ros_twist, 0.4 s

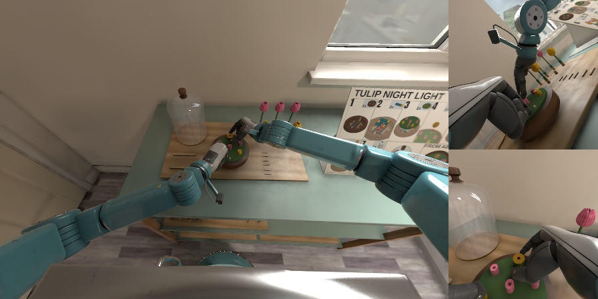R 568 -17 60, 4 64 -77, 100 -6 0, 19, tips 15 23 125, 15 71 126, 6 44 74. L 477 7 54, 50 -24 -84, -76 35 -55, 0, tips 21 -44 80, 18 -43 122, 6 -43 74. Base. Camera 142 2 548, 59 1 -80, 2 -100 0

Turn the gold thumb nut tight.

right_twist: {linear: {x: 0.000, y: 0.000, z: 0.000}, angular: {x: 0.00, y: 0.00, z: 0.00}}
right_gripper: {position: 0.009}
right_thumb: {thumb_x: -0.001, thumb_y: 0.018, thumb_z: -0.001}
right_index: {index_x: 0.000, index_y: -0.016, index_z: 0.000}
right_middle: {middle_x: 0.000, middle_y: 0.000, middle_z: 0.000}
left_twist: {linear: {x: 0.000, y: 0.000, z: 0.000}, angular: {x: 0.00, y: 0.00, z: 0.00}}
left_gripper: {position: 0.000}
left_thumb: {thumb_x: 0.000, thumb_y: 0.000, thumb_z: 0.000}
left_index: {index_x: 0.000, index_y: 0.000, index_z: 0.000}
left_middle: {middle_x: 0.000, middle_y: 0.000, middle_z: 0.000}
cmd_vel: {linear: {x: 0.000, y: 0.000}, angular: {z: 0.000}}
